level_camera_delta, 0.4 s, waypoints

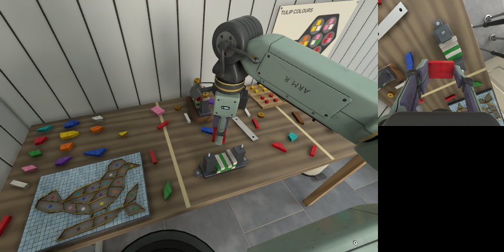R 87 357 333, 0 100 0, -20 0 -98, 49. Base. Camera 486, 0 71 71, 100 0 0

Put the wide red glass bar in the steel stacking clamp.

R520500466500442499493 B500500500
